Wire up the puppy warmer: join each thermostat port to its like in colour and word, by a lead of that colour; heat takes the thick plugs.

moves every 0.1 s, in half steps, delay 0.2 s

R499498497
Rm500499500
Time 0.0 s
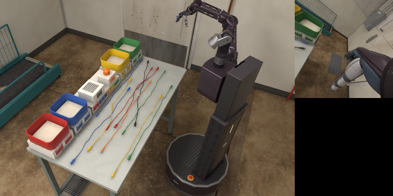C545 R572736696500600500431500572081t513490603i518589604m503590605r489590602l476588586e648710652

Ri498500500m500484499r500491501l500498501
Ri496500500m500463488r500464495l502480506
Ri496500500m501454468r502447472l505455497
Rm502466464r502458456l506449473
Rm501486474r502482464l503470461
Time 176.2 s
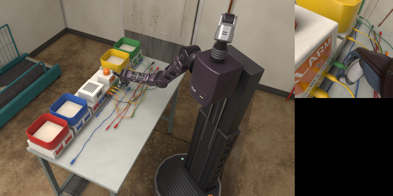C545 R460810593456590496541524588007t514525590i515553592m506537562r491534556l482532550e530750545

R503498497i500495500
Rt500501500i501495500
Rt500497500i501495500
R496498498t500501499i500498499
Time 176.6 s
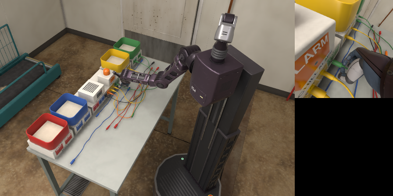C545 R461810593456590496541524588001t514528590i515547592m506537562r491534556l482532550e530751544

R492498499t501507497i501495496m500500498r500500498l500501499
R484498502t501511495i501492494m500500497l501500498
R478496506t501511495i502490494r500500497l501500498
R468494510t502511494i501489493m500500497l501500498
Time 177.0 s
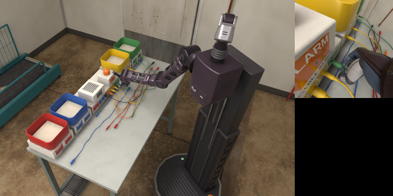C545 R460810593457590495541524588000t515530590i516545591m506537561r491534555l482533549e529750544

R459490511501498503500t501513493i499488492r500500498l501500498
R461492510m500500497r500500498l500500498
R466490508r500500498l500500498
R477490503m500500497r500500498l500500498
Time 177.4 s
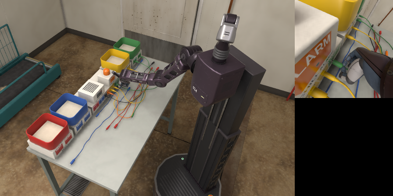C545 R460811593458591495542524587000t513531589i516545591m506537558r492534552l483533547e526748545

R488490502
R489490500i503486492m500500498r500501498l500501498
hold
hold
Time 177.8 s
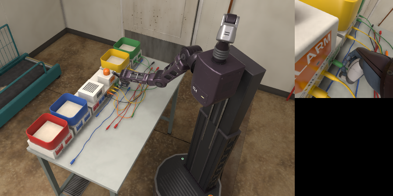C545 R460811593457590495541524588000t514532590i516545591m506537555r492534550l482533544e528750545

R487492501t503512493m500501499r500501499l500501499
hold
R492494499t503511494i503488493l500501500
R500496496t502504497i501497497m500499504r500499502l500500501
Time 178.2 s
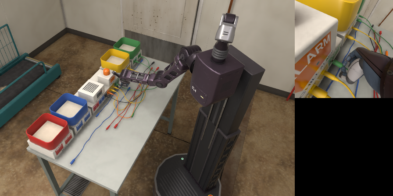C545 R460811593457590495541524588000t513531590i516545591m506538553r492535548l482534543e528750545

R502498494t501495501i499506500m500497505r500499505l501499504
Rt501492501i499510500m500499505r500499504l501498506
Rt501491502i499510501
Rt500495500i499506500m500501505r500500502
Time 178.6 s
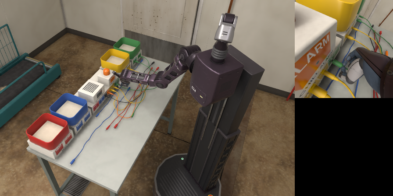C545 R460810593456590495541524588000t514530590i515548591m506536557r492534551l482534545e530751544

Rt500499500i500501500l500500502
R500498500r500500502
Rr500500502
hold
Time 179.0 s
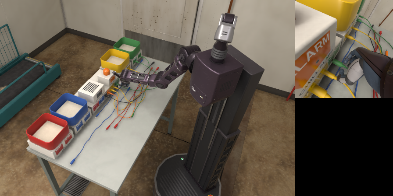C545 R460810593456590495541524588011t515523591i515556592m506536562r492534554l482533550e530751544

hold
hold
hold
R503498499
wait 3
R501496498t500504499i500495500
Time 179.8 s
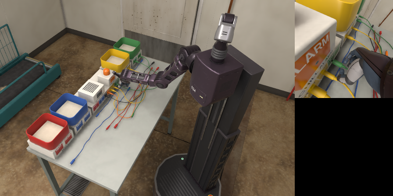C545 R460810593457590495541524588010t514524591i515555592m506537563r492534555l482533550e530751544

hold
Rt500504500i501495500
Ri501495500
Ri501495500
R499498497t500497500i500495500
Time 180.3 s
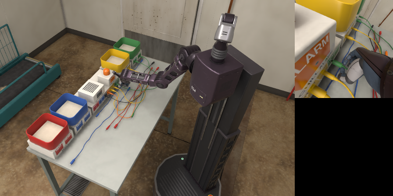C545 R460810593457590495541524588003t515528591i516549592m506537563r492534555l482533550e530751544

R496498498t500499500i500499500
R491496501t500504498i500497498m500500499r500500499l500500499
R483496504t501509496i502493495m500500497r500500497l500500498
R476498505t502512493i503489492
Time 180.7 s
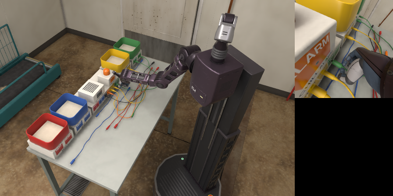C545 R460810593457590495541524588002t514527591i515547592m506537562r492534555l482533550e529750544

R468498509t503513493i503487492m500500497r500500498l501500498
R468496510i502488492m500500497r500500498l501500498
R470494509502500501500r500500498
R477494508t507513494m500500497r500500498l500500498
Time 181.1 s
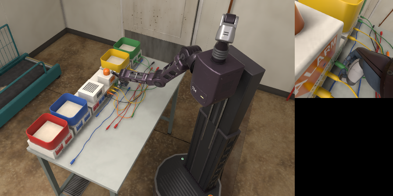C545 R458810594457590495541524588002t509527589i516547591m506537558r492534552l483533547e525748545

R492496503
R506494496m500500497r500500498l500500498
R509496495e524508505
Re510502506
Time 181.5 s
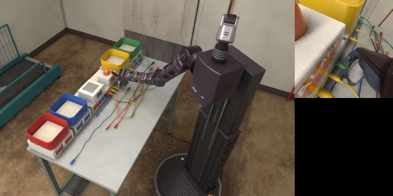C545 R458810594457590496541524588002t509528589i516547592m506537555r492534550l482533545e526749545

Rm500501498r499501499l500501499
hold
hold
hold
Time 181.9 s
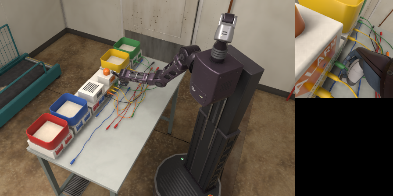C545 R458810593457590496541524588003t510527590i516547592m506538553r492534548l482534544e528749546

Rt503507497i501493496
Rt499500500i500499500
Rt500498500i500502500
Rt500495501i500504500
Rt502494500i499508499m500499503r500500502l500500501
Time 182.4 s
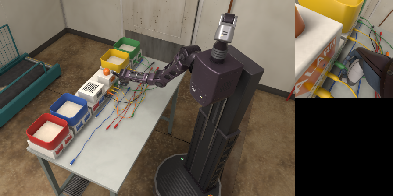C545 R458810593457590496541524588004t509527590i516548592m506538552r491535548l482534544e528749546

Rt503495500m500499505r500499504
Rt504501500m500500505r500499503l500499504
Ri499501500m500500505
Rm499500505r500500502
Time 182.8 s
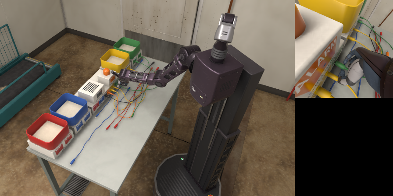C545 R458810593457590496541524588012t513522590i515556591m506537558r491534552l482533547e528749546

Rl500500501
R504498495r500500502l501500501
R507498494m500500501r500500502l501500501
R509498493l500500501
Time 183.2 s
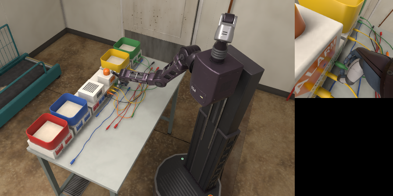C545 R458810593457590496541524588010t514524590i515556591m505537562r491534554l482533549e528749545

R509498493r500500502l500500501
R509500495r500500501l500500501
R506500496
hold
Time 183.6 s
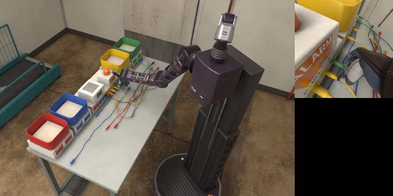C545 R460810592457590496541524588010t514524590i515556591m505537562r492533555l482533550e530750545

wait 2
Rt500504500i500495500
R499500497
Ri501495500
Ri501495500
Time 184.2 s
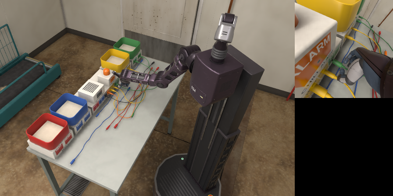C545 R460810592457590496541524588007t514526590i515553592m505537562r492533555l482533550e530751545

Rt500501500i500495500
Rt500497500i500495500
R499498502i500495500
R496498505t501501500i501498499
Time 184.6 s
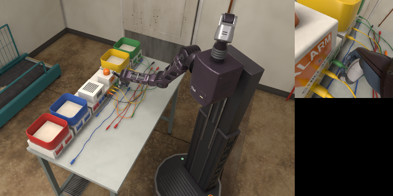C545 R460810592457590496541524588002t514528590i515548592m505537562r492533555l482533550e530750545

R484498507t501507497i501495496m500500498r500501498l500500499
R475498509t502512495i502492494m500500497r500500497l501500498
R468498510t502514493i502489493
R462496513t505514494m500500497r500500498l501500498
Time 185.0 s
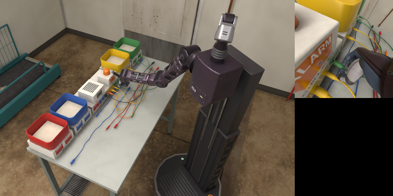C545 R459810593457590495541524588003t513526590i516546591m505537561r492534554l482533549e527749545

R467496512t506513494i501488492r500500498l500500498
R475494509m500500497r500500498
R500498496r500500498l500500498
R521496487
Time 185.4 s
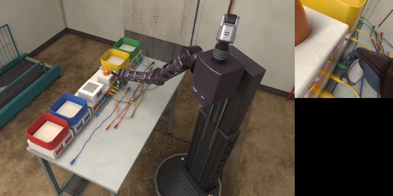C545 R455810595457590496542524588002t511528589i516548592m505537558r492534552l482533547e522746546

R521498487m500500498r500500498l500501498
R515498491
Rt501511495i502489493m500500498r500501498l500501498
Rt500506497i501493496m500501498
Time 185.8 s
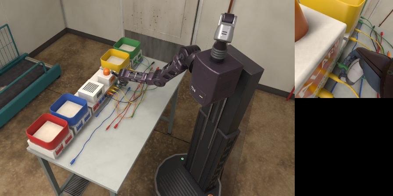C545 R458810593457590496541524588002t513528590i516548592m505537555r492534549l482534544e527749545

Rt500505498i500494497l500501499
Ri500494497r500501499
hold
Rt501504498i501495497
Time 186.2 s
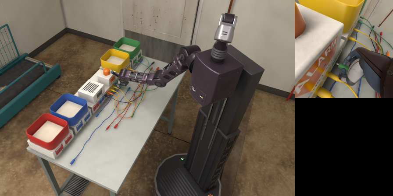C545 R458810594457590496541524588003t511527590i515548592m505538553r492535548l482535543e527749545

Rt500502499i500498499
R499500497t500499500i500501500r500499501
Rt500497500i500503500
R501498498t500495501i500504500
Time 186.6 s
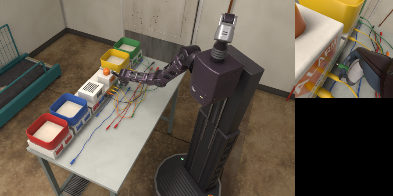C545 R458810593457590496541524588005t511526590i515549592m505538553r492535548l482535543e527749545

Rt500496500i499504500
R507498499t501499500i499504500m500499504r500500502l500498502
R508498497t503501500m500500505r500501504l501498503
R508498497m500500505r500500504l500499504
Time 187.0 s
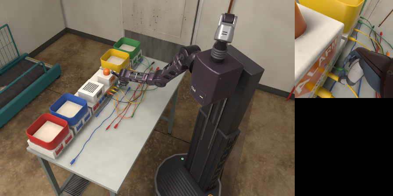C545 R458810593457590496541524588011t511522590i515554592m505537554r492534549l482534543e528749545

Rm500500505l500500503
Rm500499504r500500502
R503500499t501500500m500500503l500500501
Rr500500502l500500501
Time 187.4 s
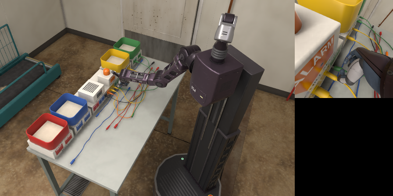C545 R459810593457590496541524588010t514523590i514555592m505537560r492534553l482533547e529750545

Rm500500501r500499502l501500502
R505498498504494502500t500498500i500502499
R513498495513484501500
R521500491522474500500
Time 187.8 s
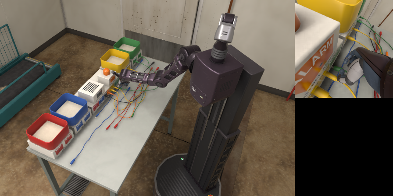C545 R459810593457590496540524589011t514523590i514556592m505537562r492534555l482533549e529750545

R521508491527468503500
R516516493528466505500
R504526495526470506500
R493528497519478506500
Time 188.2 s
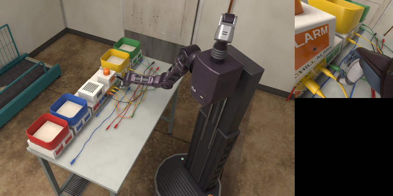C545 R463811592455590502521509597013t514521590i514557591m505536562r492533555l482533550e539754545

R484520498510488502500
R478508500
R480502501
R487500501
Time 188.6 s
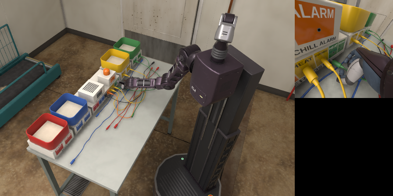C545 R460815592453588505511501599013t514521590i514557591m505536562r492533555l482533550e538753545

hold
hold
Rt501501501
hold
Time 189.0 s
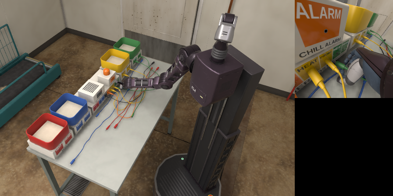C545 R458816593453588505511501599013t514522591i514557591m505536562r492533555l482533550e536753545

Rt501505500i500496500
R498500499
Ri501496501
R496500498i500495500
R499500497t500502500i500495500
Ri500495500
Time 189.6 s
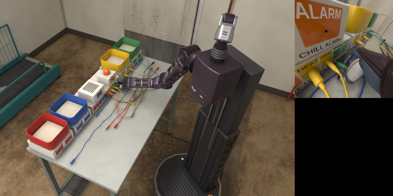C545 R458816593453588505511501599007t514526590i515553592m505536562r492533555l482533550e535752545

Rt501500499i501498499
Rt501506497i501493496m500500498r500501499l500500499
Rt501511495i502489494m500500497r500500497l500500498
Rt501512495i502488494
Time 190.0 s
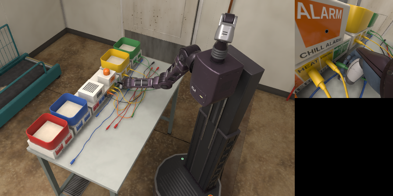C545 R458816593453588504511501599005t514526590i515550592m505536562r492533555l482533550e535752545

Rm500500497r500500498l500500498
Rr500500498l500500498
Rt503512495m500500497r500500498
Ri498489494r500500498l500501498
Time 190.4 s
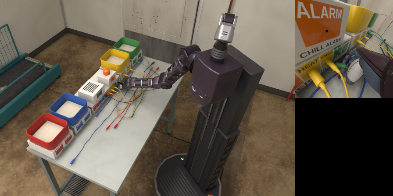C545 R458816593453588504511501599002t513528590i520547592m505537558r492534552l482533547e535752545

hold
Ri499488493m500500498r500500498l500501498
hold
hold
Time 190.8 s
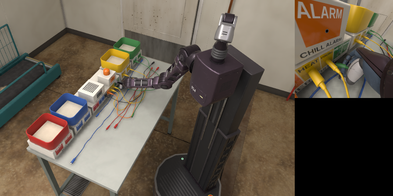C545 R458816593453588504511501599002t513528590i515548592m505536556r492534550l482534545e535752545

Rt503512494m500501498r499501499l500501499
hold
hold
R512496498t504516491i501484489r500501499
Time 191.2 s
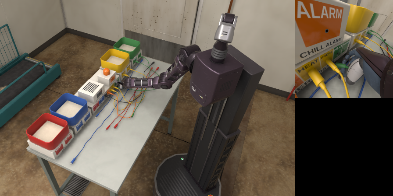C545 R458816593453588504511501599002t513528590i518548592m505537553r492534548l482535543e535752545

R522492500t504517491
R528486501496508505500r500501499
R526480500487520510500r500501499
R519476497479532515500
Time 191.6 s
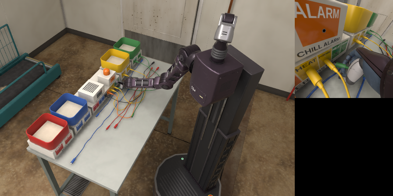C545 R460815593453588504511501599002t513528590i515548592m505538553r492535547l482535543e539754545

R508474497477540519500e500504489
R495482496479538519500
R487490495482530517500
R489496495490518509500
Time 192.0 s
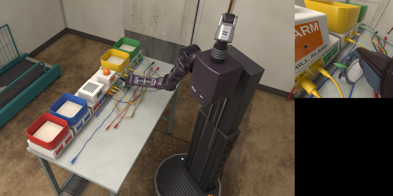C545 R463811593445583504532516593002t513528590i515548592m505538553r492536547l482535543e541755543

hold
R499498497
hold
hold
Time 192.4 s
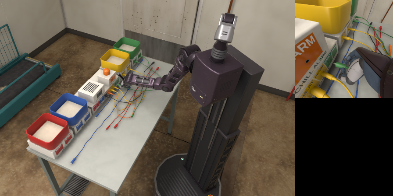C545 R461810592441581505541524588002t513528590i515548592m505538553r492536547l482535543e538755541

R497498501499498497500
R494498504497498497500
R489498506
R490498504499500497500
R490498502
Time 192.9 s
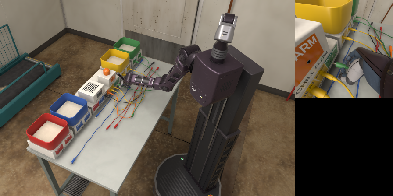C545 R460810593442581504540525588002t513528590i515548592m505538553r492536547l482535543e536754542

R492498503
R493498501
R493498501
hold
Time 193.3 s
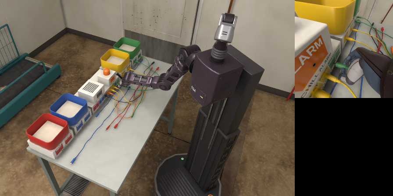C545 R458810594443582504541524588002t513528590i515548592m505538553r492536547l482535543e534753543

hold
hold
R494498500t505523485i505478483
R489498500t506525484i506477481
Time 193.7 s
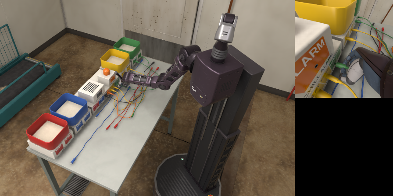C545 R458810594443582504541524588002t513528590i515548592m505538553r492536547l482535543e533752543

R485496500
R482494501
R478494502
R476494501i506476480
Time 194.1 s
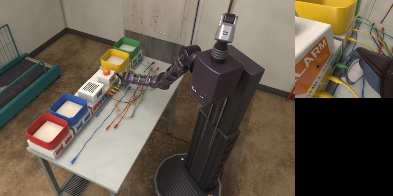C545 R457810595443582504541524588001t511529590i515548592m505538553r492536547l482535543e531752543

Rt507524483
hold
hold
R479496498t508524483i506475479
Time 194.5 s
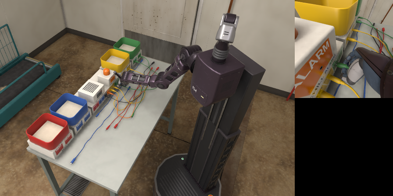C545 R456809595443582504541524588001t510530589i515549592m505538553r492536547l482535543e530751543

R478496495t508525482i507474478
R476494496
R473494497
R472494499i507472478
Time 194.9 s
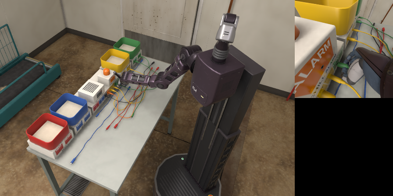C545 R456810595443582504541524588000t510532588i515551592m505538553r492536547l482535543e529751543

R477492499
R477492499
hold
R478494500
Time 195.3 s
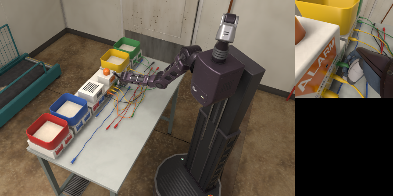C545 R455809594444582504542524588000t510533588i515552592m505538553r492536547l482535543e528750543

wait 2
R489496500t508520487i506472480
R498496499t508518488i506474482
R504498500t508517490i506475484
R507498499t506516490i505476485
R505498498i505477486
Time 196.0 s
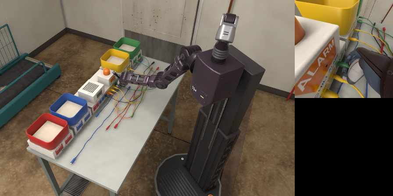C545 R455810594443582504541524588000t511532588i515551592m505538553r492536547l482535543e530751543

R503498497
Rt505517490i505479486
hold
hold
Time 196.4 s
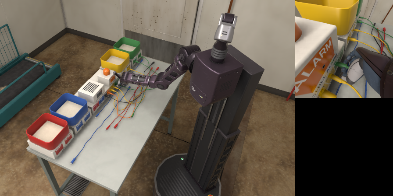C545 R456809595443582504541524588001t512530589i515550593m505538553r492536547l482535543e531752543

Rt502509495i502489494
Rt499500500i500499500
R501498498t500498500i500502500
Rt500497500i500504500
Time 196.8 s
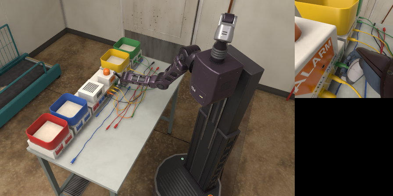C545 R456809595443582504541524588002t512529590i515550593m505538553r492536547l482535543e531752543

Rt500492501i499508499m500499502r500500501l500500501
Rt501491501i499508498m500500505r500498505l500498504
Rt502495500i500504499m500500505r500499504l500499503
Rm500500505r500498503l501498504
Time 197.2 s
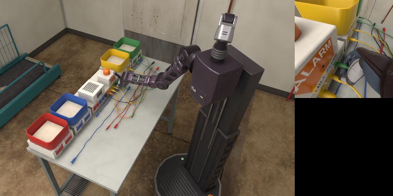C545 R456809594443582504541524588011t512523590i514556593m505537554r492536547l482535544e531752543

R502496496t501501500i500499500m500500505r500500504l501499503
R506488496r500500504
R511478489500496500500m500500502
R518468483502492501500l500500501
